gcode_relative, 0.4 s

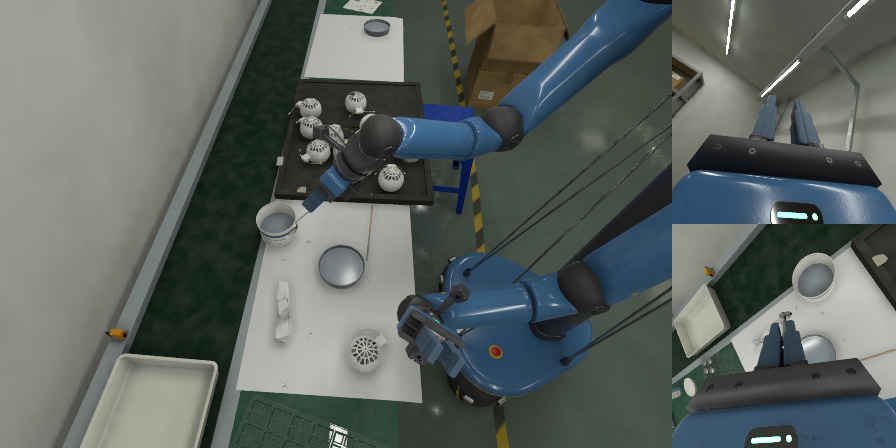R 711 84 236, 59 7 -81, -32 -89 -31, 8. L 480 418 332, -1 59 80, 88 -38 29, 24. Camera 613 567 847, 5 -58 -82, -100 -8 -1

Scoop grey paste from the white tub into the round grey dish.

T1 G91 G1 X24.6 Y-57.3 Z-28.9 A-14.9 B1.1 C14.6 S0.0
T2 G91 G1 X0.3 Y0.2 Z0.6
